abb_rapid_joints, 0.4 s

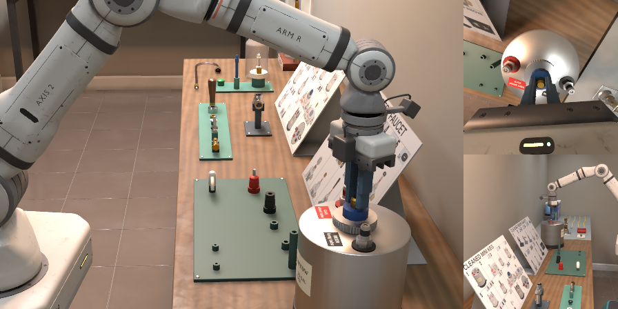R joints -6 32 81 0 66 152, 658 63 1040, 1 -1 -100, 56 -83 1, 17. Torso joints 489. Camera 546 -947 1556, -8 91 -40, 100 10 1
MoveAbsJ [-6.2,32.3,81.3,-0.4,66.0,152.4], vmax, fine, tool0;
g_MoveTo 16.8;
Set_torso [489.5];

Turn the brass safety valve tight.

MoveAbsJ [-6.2,32.3,81.2,-0.4,66.1,152.4], vmax, fine, tool0;
g_MoveTo 31.8;
